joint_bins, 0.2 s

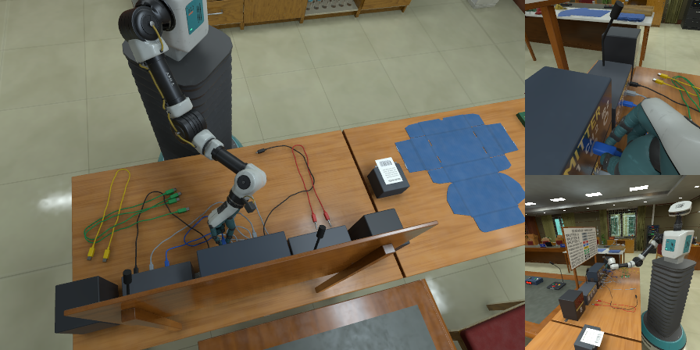R joints 34 15 61 -37 -93 136, 520 -516 166, 41 -41 -82, -71 -71 0, 1, tips 14 36 123, 16 58 126, 6 45 63, -10 43 56, -22 42 51. Torso joints 433. Base. Camera 702 -746 1231, -17 42 -89, 86 51 8

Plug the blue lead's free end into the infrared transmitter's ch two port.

128 128 128 128 128 128 0 124 103 140 123 156 143 128 128 128 128 128 128 128 128 128 128 128 128 128
